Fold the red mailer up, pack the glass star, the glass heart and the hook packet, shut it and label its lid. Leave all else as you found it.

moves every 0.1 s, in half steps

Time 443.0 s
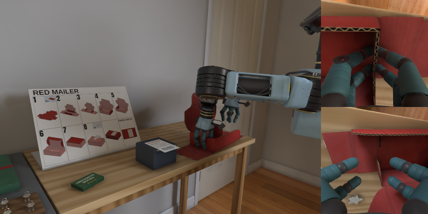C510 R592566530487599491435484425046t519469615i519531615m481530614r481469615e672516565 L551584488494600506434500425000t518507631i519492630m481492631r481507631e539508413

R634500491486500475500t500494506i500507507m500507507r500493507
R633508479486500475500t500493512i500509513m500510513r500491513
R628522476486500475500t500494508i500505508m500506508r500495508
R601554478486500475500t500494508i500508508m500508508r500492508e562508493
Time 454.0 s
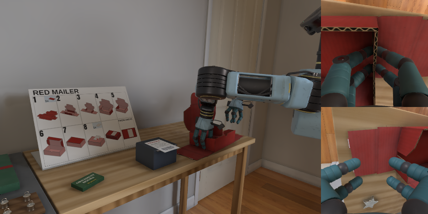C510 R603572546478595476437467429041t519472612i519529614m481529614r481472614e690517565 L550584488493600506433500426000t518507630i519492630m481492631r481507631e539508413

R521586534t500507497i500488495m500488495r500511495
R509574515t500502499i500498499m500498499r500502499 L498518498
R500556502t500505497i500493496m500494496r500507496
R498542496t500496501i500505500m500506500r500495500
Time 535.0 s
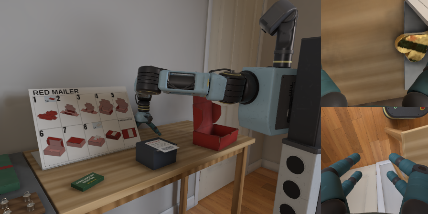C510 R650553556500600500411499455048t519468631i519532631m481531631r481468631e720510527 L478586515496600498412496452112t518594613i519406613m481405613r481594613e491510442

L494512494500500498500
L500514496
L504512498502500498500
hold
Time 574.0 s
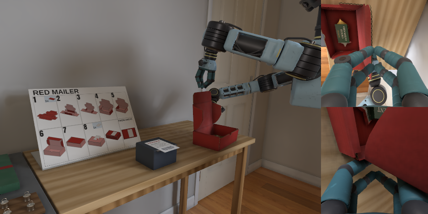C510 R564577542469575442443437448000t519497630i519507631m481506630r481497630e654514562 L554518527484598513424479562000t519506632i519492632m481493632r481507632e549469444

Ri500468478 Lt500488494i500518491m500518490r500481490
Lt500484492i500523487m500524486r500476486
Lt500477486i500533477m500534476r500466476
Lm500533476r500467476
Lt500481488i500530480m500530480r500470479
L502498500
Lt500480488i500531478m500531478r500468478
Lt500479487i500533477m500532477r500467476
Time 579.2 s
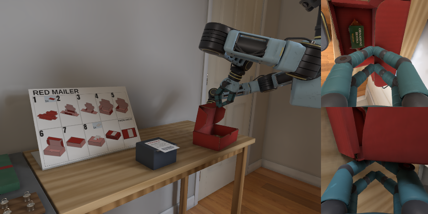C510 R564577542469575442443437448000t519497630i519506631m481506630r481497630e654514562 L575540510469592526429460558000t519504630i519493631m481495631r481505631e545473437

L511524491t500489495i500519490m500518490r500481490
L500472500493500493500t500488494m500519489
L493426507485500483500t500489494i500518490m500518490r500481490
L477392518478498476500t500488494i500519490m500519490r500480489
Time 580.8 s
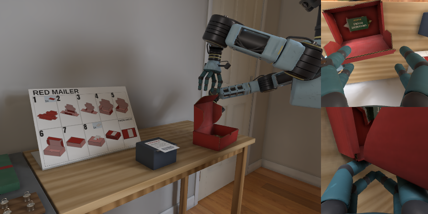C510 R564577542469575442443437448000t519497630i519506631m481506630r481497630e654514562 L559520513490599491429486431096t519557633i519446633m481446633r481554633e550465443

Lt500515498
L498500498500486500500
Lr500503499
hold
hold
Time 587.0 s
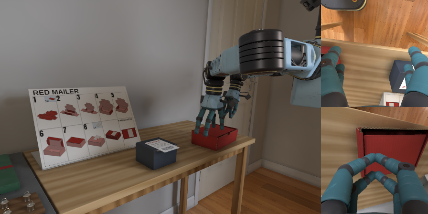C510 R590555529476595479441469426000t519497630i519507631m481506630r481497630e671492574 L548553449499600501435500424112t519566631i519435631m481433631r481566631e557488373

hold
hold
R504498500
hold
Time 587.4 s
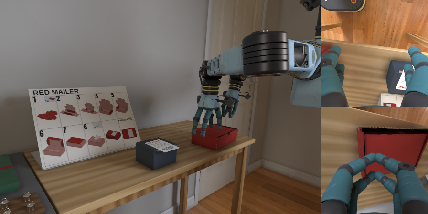C510 R590555529476595479441469426000t519497630i519507631m481506630r481497630e671492574 L546553447500600500435500424112t519566631i519435631m481433631r481566631e558489372

R523496510 L487500487498506502500
R559490529 L461502465494516506500
R594486549502500500500 L442504452489536513500t500496501i500504501m500505501r500496501
R617486561502500498500 L438504455482560524500t500488504i500517505m500518505r500483505
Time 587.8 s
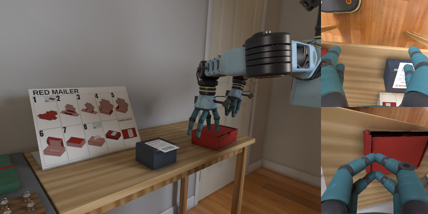C510 R596554533476595479441469426000t519497630i519507631m481506630r481497630e679491575 L541554443497600498429497430112t519566631i519435631m481434631r481566631e560490370

R624490566506500494500e628484500 L435504465478580532500t500489500i500511500m500511500r500490500
R622494570509502487500 L426504474479590540500t500490499i500509499m500508499r500491499
R618498571515502481500t499517489i500472481m500474482r500526481 L416504477483594543500t500494498i500504497m500503497r500496497
R616498571516502479500t499501497i500490493m500491494r500508494 L408502473488596547500t500491499i500507498m500506498r500493498
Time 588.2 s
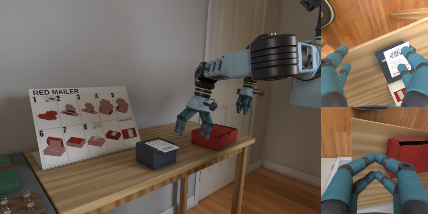C510 R616553544480597484439475425000t519497630i519507631m481507630r481497630e700489574 L529555438477597494408476470089t519553631i519447632m481446632r481553632e562491368

R616498571518502476500t500491500i500504499m500505500r500493500 L411502465494596549500t500489500i500510499m500509499r500490499e572534444
R618498573518502476500t500477501i500524501m500523501r500474501 L420502452500596548500t500488500i500511500m500510500r500489500e603544432
R618500573518502476500t500487502i500513502m500512502r500486502 L443504442508596548500t500488500i500512500m500511500r500488500e636548425
R618500573518502476500t500481501i500521501m500520501r500479501 L473506436514596547500t500488500i500512500m500511500r500488500e661536429
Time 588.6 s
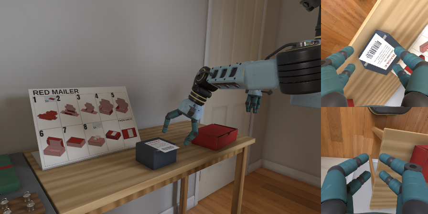C510 R632553555490599492436488424017t519483631i519516631m481516631r481485631e715489569 L516555433456590508412456514068t519541631i519457631m481455631r481544631e576497358

R599500560515502481500t500477500i500523500m500523500r500476500 L495504442515582541500t500488500i500512500m500511500r500488500e644508444
R563500539t500467500i500533500m500533500r500466500 L507500457513558531500t500488500i500512500m500511500r500488500e602488466
Rt500463499i500534500m500534500r500465500 L508498475510536519500t500495500i500512500m500512500r500488500e559478481
Rt500474499 L507500487507522511500t500495500i500505500m500511500r500495500e533478489
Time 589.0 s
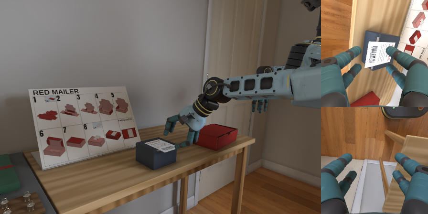C510 R647553564499600499435499424084t519448632i519548632m481548632r481451632e724490565 L514556425449577537437437545039t519526631i519472631m481469631r481529631e594497351

R502500502i500518499m500518499r500483499 L507500491507518507500t500497500i500505500m500506500r500495500e521472492
Rr500491499 L509502491507516507500t500498499m500502499e515464493
L511500491507516507500t500494499i500510498m500508498r500490498e506452496
L509500487505516508500t500499500i500501500m500501500r500499500e494426500
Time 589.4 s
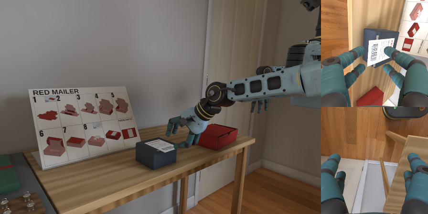C510 R648553564500600500435500424112t519434631i519566631m481566631r481435631e724490565 L516556424450574545444432548030t519523631i519477631m481475631r481524631e597492350

L507498483503514508500t500496499i500506498m500507498r500494498e471382512
L507500491504516506500t500502501i500497501m500499501r500502501e444356533
R500500500 L508502501e445384535
L506504506504508502500t500502501e460434527
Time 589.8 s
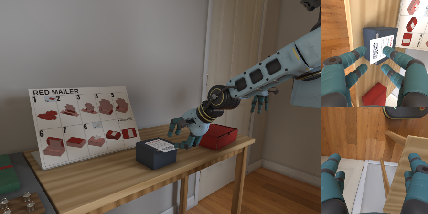C510 R648553564500600500435500424112t519434631i519566631m481567631r481434631e724490565 L517556422451571550451430551027t519522631i519479631m481478631r481522631e591473353

L504502504502504500500
Li500499500r500501500
hold
hold
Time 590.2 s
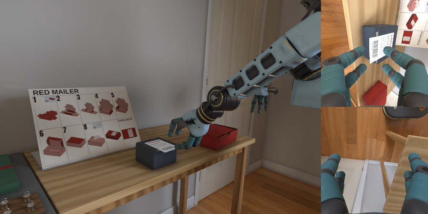C510 R647553564500600500435500424112t519434631i519566631m481567631r481434631e724490565 L517556423452571552452429552030t519523631i519477631m481477631r481523631e588468356

hold
hold
hold
R500500500
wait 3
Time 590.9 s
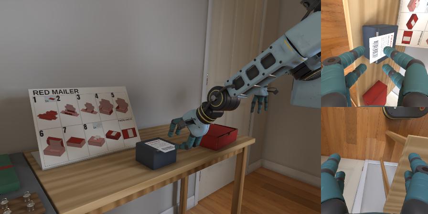C510 R647553564500600500435500424112t519434631i519566631m481567631r481434631e723490565 L517556423452571552452429552030t519523631i519477631m481477631r481523631e588468356

L505526510t500499500i500501500m500501500r500499500
L506552522m500502500
L495568539t500495498i500507498m500507498r500493498e475596488
L484564545500502500500t500499500i500502500m500501500r500498500e456580504
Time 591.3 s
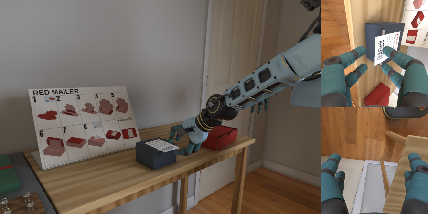C510 R647553564500600500435500424112t519434631i519566631m481567631r481434631e723490565 L517564427452570552452429551024t519520631i519480631m481480631r481520631e587479353

L477546544
L477524538
L482508526
L489498515
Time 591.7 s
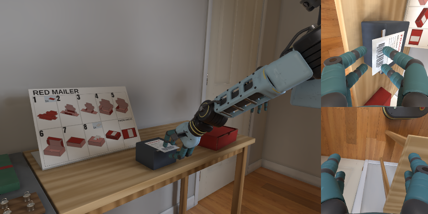C510 R647553564500600500435500424112t519434631i519566631m481567631r481434631e723489565 L513568433453571553452429552026t519521631i519479631m481479631r481521631e580486355

hold
hold
hold
Lt500494500i500505500m500505500r500495500
hold
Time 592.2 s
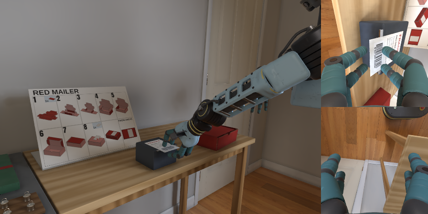C510 R647553564500600500435500424112t519434631i519566631m481567631r481434631e723489565 L512568433453571552452429552022t519519631i519481631m481481631r481519631e579486356

Lt500494500i500505500m500506500r500495500
Lt500494500i500505500m500506500r500495500
Lt500494500i500505500m500505500r500495500
Lt500494500i500505500m500505500r500495500
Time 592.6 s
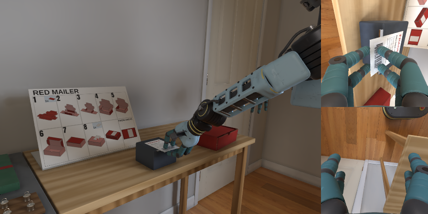C510 R647553564500600500435500424112t519434631i519566631m481567631r481434631e723489565 L512568433452571552452429552008t519511631i519487631m481487631r481513631e579486356

Lt500494500i500505500m500506500r500495500
Lt500494500i500505500m500506500r500495500
Lt500499500i500503500m500506500r500495500
Lt500497499i500504499m500503499r500497499
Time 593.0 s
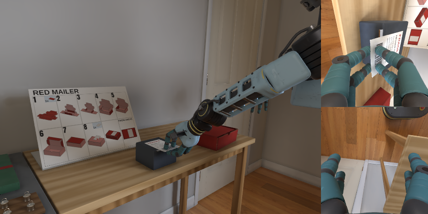C510 R647553564500600500435500424112t519434631i519566631m481567631r481434631e723489565 L513568433452571552452429552003t519509632i519489632m481491632r481510632e579486356

Lt500494497i500508496m500508496r500493497
Lt500490495i500513494m500512493r500488494
Lt500489495i500513494m500513493r500487494
Lt500490495i500511495r500488494
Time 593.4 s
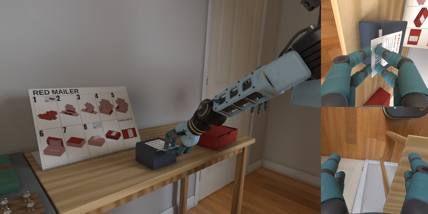C510 R647553564500600500435500424112t519434631i519566631m481567631r481434631e723489565 L512568433452570553453429552000t519507631i519492630m481493630r481508631e579486356

Lt500491496m500511495
L502496498498500498500
L500482498496498496500
L496460502491498493500
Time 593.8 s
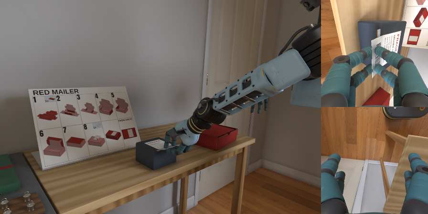C510 R647553565500600500435500424112t519434631i519566631m481567631r481434631e723489565 L512566434453571552452430553000t519507631i519493630m481494630r481507630e579486356

L491436509487498487500
L483416517483500485500e491478507
L478402526483500483500
L474394532483502483500
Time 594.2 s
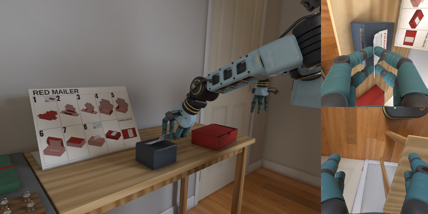C510 R647553564500600500435500424112t519434631i519566631m481567631r481434631e723490565 L509553436458579544446439558000t519505630i519493630m481494630r481506630e578482357

L476392532485502485500
L498410544487502487500
L532442568491498491500
L562472591
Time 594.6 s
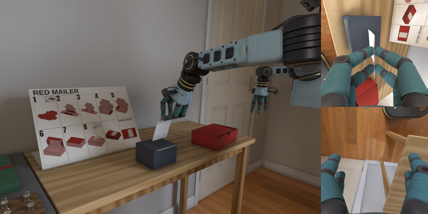C510 R647553564500600500435500424112t519434631i519566631m481567631r481434631e723490565 L510540444464585539442447562000t519505630i519493630m481494630r481506630e573483359

L579488606496496496500
L581494614498496498500
L578494618498496496500
L574496620498496496500
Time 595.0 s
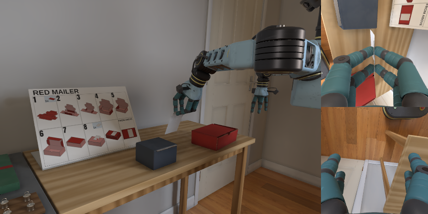C510 R647553564500600500435500424112t519434631i519566631m481567631r481434631e724490565 L522539463465586536440450562000t519505630i519493630m481494630r481506630e563487367

L576494620498496496500e414542603
L582496618498496498500
L589494613498496498500
L597496609498496498500
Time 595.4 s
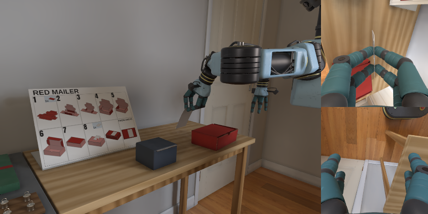C510 R647553564500600500435500424112t519434631i519566631m481567631r481434631e723489565 L535539482466588533437452561000t519505630i519493630m481494630r481506630e549494385

L599494604498496496500r500492496
L597496603498496496500
L593496605498496496500e476518654
L591500607498496496500
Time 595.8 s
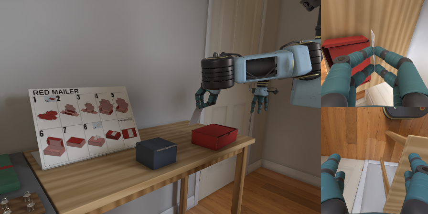C510 R647553565500600500435500424112t519434631i519566631m481567631r481434631e724489565 L551538499467589531435454560000t519505630i519493630m481494630r481506630e542500408

L591506607498498496500
L591516605498498496500
L593524603498498496500
L577524584
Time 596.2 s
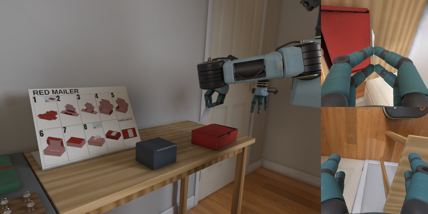C510 R647553565500600500435500424112t519434631i519566631m481567631r481434631e724489565 L565541517468590528433457560000t519505630i519493630m481494630r481506630e544502433

L550516552500498498500
hold
hold
hold
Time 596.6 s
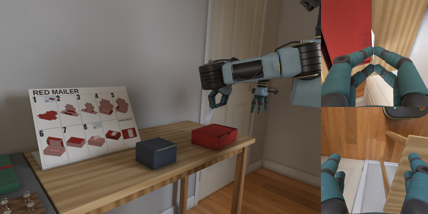C510 R647553565500600500435500424112t519434631i519566631m481567631r481434631e724489565 L569543522468591528432458560000t519505630i519493630m481494630r481506630e547503442

L500500496
hold
hold
L500500496
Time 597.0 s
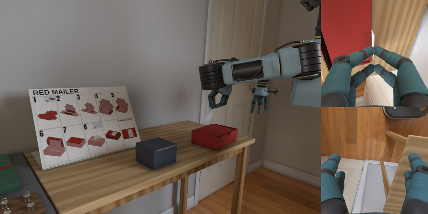C510 R647553565500600500435499424112t519434631i519566631m481567631r481434631e724489565 L570543522468591528432458560000t519505630i519493630m481494630r481506630e547503442

L498500496
hold
hold
hold
L500512496
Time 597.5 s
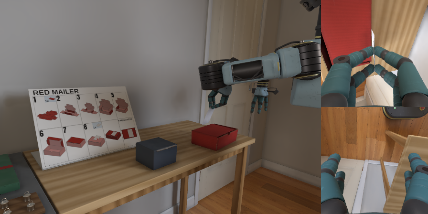C510 R647553565500600500435500424112t519434631i519566631m481567631r481434631e724489565 L569543522468591528432458560000t519505630i519493630m481494630r481506630e547503442

L504526494502500502500
L518538478511500513500
L535540465520500522500
L548546454526500530500
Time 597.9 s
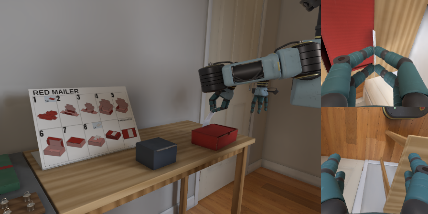C510 R647553565500600500435499424112t519434631i519566631m481567631r481434631e724489565 L571548520463587532434451558000t519505630i519493630m481494630r481506630e547506440

L550552454526500528500
L545558458524500524500
L537562467518500521500
L530564472
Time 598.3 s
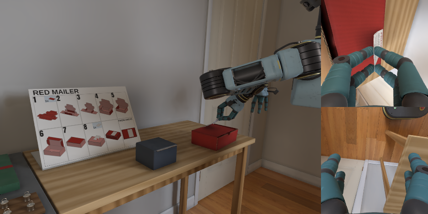C510 R647553565500600500435500424112t519434631i519566631m481567631r481434631e724489565 L578557513451576543443435550000t519505630i519493630m481494630r481506630e548512439

L522562478504502504500
L515546485
L507524491500500498500
hold
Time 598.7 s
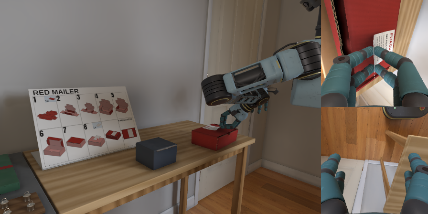C510 R647553565500600500435500424112t519434631i519566631m481567631r481434631e724489565 L581565511450574545445433549000t519505630i519493630m481494630r481506630e550516439

hold
hold
L494498502487500487500t500495498i500508497m500507497r500494498
L487496509476500474500t500498499i500503499m500502499r500498499
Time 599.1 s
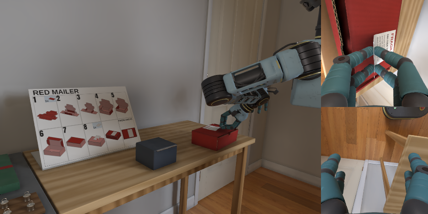C510 R647553565500600500435500424112t519434631i519566631m481567631r481434631e724489565 L581565511450575543444434550000t519505630i519493630m481494630r481506630e550516439

L479496516465500461500t500501500i500499500m500499500r500501500
L477498516460500453500
L477502516456500449500t500503500i500497500m500497500r500503500
L479506516453500446500t500501500i500499500m500500499r500500499
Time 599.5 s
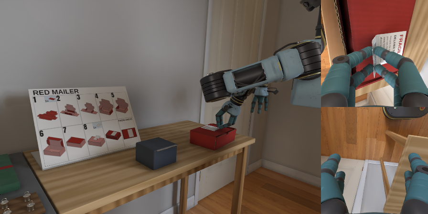C510 R647553565500600500435500424112t519434631i519566631m481567631r481434631e724489565 L578566513470592525431461561000t519507630i519492630m481492630r481508630e548513439

L483508513456500447500t500509500i500492500m500492500r500508500
L489510511458500449500t500507500i500491500m500494500
L493512507462500453500t500519501i500477500m500480501r500522501
L494514504464500457500t500507500i500486500m500493500r500508501
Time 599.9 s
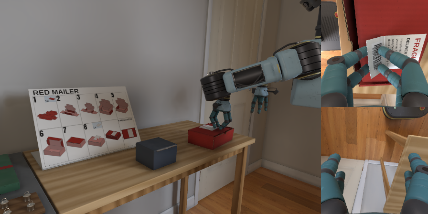C510 R647553565500600500435500424112t519434631i519566631m481567631r481434631e724489565 L577568515498600501425498566018t519516631i519482630m481484631r481517630e550513443

L498510498473500468500t500515501i500476499m500484501r500515501
L504506494482500479500t500505500i500486499m500495500r500504500
L511504487t500520500i500474497m500484500r500518500
L513504485t500513501i500490500m500495500r500511501
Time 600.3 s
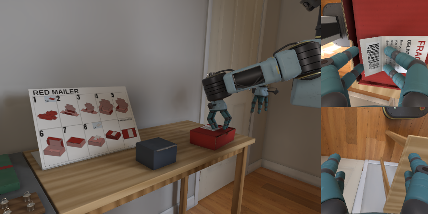C510 R648553565499600500435500424112t519434631i519566631m481567631r481434631e724489565 L577568515513598488426518565047t519526630i519462630m481472631r481527630e552513447

L515506485t500525500i500491501m500485500r500523500
L511508487502500502500t500527499m500487500r500525499
L507508489t499527498r500525499
Lt499523497i500499501r500521498
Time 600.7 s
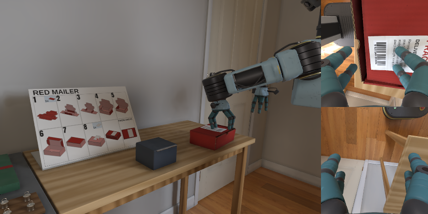C510 R648553564499600500435500424112t519434631i519566631m481567631r481434631e723489565 L580567513512599489426516565077t519547631i519454631m481457631r481547630e551513445

Lr500514498
Lt500504500i500502501m500500499r500505500
Lt500485503i500511500m500510500r500490501
Lt501473503i500524498m500523498r500475500
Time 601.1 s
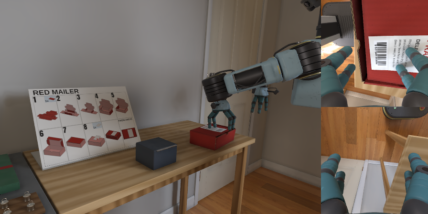C510 R648553565500600500435500424112t519434631i519566631m481567631r481434631e723489565 L579567513512599491426515566088t518559629i519456631m481456631r481549630e551514445

L494500500496498498500t501464500i500536493m500536493r500461495
L484484505498496498500t500465498i500535491m500535491r500461492
L475466512504494504500t500469493i500531488m500531488r500467488
L502500496500500500500t500500501i500488504m500487504r500510503
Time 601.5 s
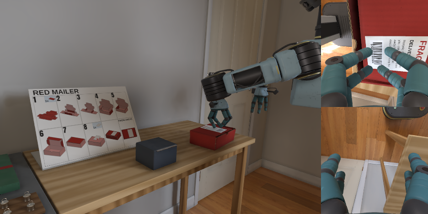C510 R647553565500600500435500424112t519434631i519566631m481567631r481434631e724489565 L577565514512599490425515564012t519520628i519493624m481493624r481509625e551513445

Li500479507
hold
hold
hold
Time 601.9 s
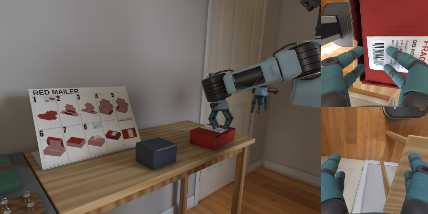C510 R647553565500600500435500424112t519434631i519566631m481567631r481434631e724489565 L579567513512599489426516565038t519528631i519474631m481474631r481526631e551514445

L483474509509498509500
R502500496 L468454521518496519500t500495500i500506500m500506500r500494500
L458454529524496526500t500489500i500512500m500512500r500488500
L464476527524498526500t500489500i500512500r500488500
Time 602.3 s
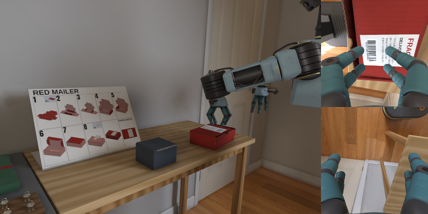C510 R647553565500600500435500424112t519434631i519566631m481567631r481434631e724489565 L575563515506600495424508565035t519526631i519474631m481475631r481525631e550511445

L474506520518498521500t500488500i500512500m500512500r500488500
L483524511511500513500t500498500i500504499m500504499r500495499
L490536505t500491496i500515494m500515494r500485494
L496538500t500498500i500504499m500503499r500496499
